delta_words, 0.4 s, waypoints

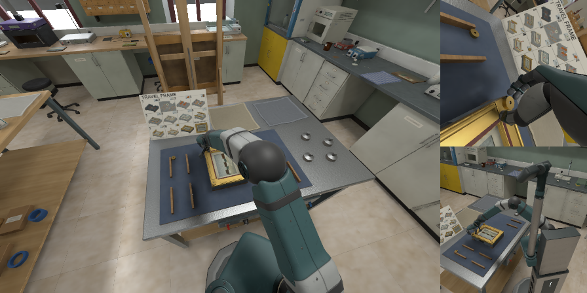R -86 684 542, 17 97 16, -67 0 74, 34, tips 15 21 124, 24 70 125, 7 70 125. Base. Head 36 51. Camera 777, 0 78 63, 100 0 0

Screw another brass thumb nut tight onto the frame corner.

R left 1 tipaway 0 close 3t500504500i500498500m500498500 B500500500 E501500
